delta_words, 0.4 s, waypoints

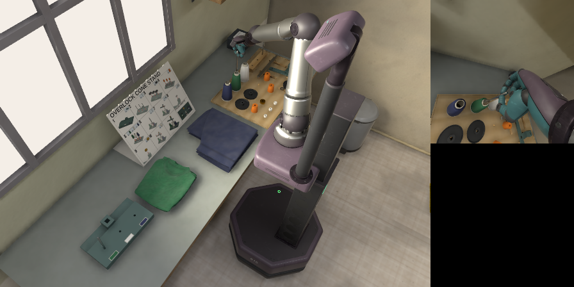R 118 1114 1404, -2 100 7, -46 -7 89, 0, tips 17 36 106, 19 54 108, 7 45 63, -10 43 55, -22 42 51. Base. Camera 1363, 1 79 61, 100 -1 0

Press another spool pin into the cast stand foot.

R left 60 down 4 near 101 ccw 11t501507497i501493496m500500500r500500500l500500500 B500500500
